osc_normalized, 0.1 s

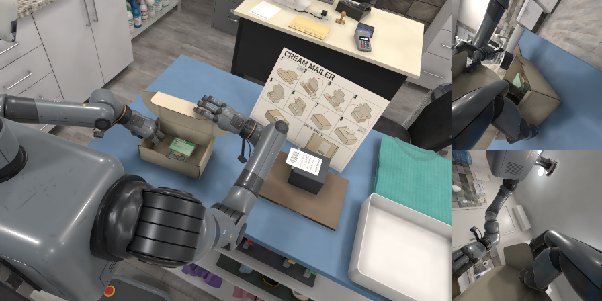R 572 -108 1072, 33 91 -23, -44 37 82, 22, tips 14 31 122, 26 71 125, 6 68 124, -14 68 121. L 530 63 899, 37 -5 -93, -3 100 -7, 35, tips 17 -21 124, 26 -72 125, 6 -72 125, -13 -40 66. Base. Camera -105 -315 1767, 62 10 -78, 31 -94 12

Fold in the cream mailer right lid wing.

[0.003, 0.001, -0.023, -0.034, -0.101, 0.036, 0.43, 0.000, 0.000, 0.000, 0.000, 0.000, 0.000, 0.000, 0.000, 0.000, 0.000, 0.000, 0.000, 0.000, 0.000, 0.000, 0.000, 0.000, 0.000, 0.28, 0.000, 0.000, 0.000, 0.000, 0.000, 0.000, 0.000, 0.000, 0.000, 0.000, 0.000, 0.000, 0.000, 0.000, 0.000]
